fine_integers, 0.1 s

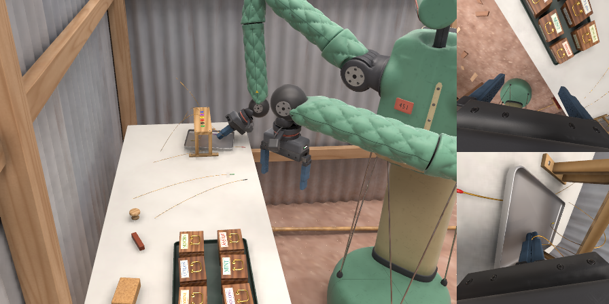R 323 -737 825, 56 -56 -62, 69 -11 72, 0. L 782 -115 1092, 0 0 -100, 0 -100 0, 110. Camera 1665 441 1740, -67 -56 -49, -65 76 0
32280,-73740,82515,18512,12674,1989,0,78187,-11475,109244,-31391,-1,16,11000

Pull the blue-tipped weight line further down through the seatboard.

32238,-73673,82527,17183,14274,942,0,78275,-11545,109166,-31404,8,10,11000
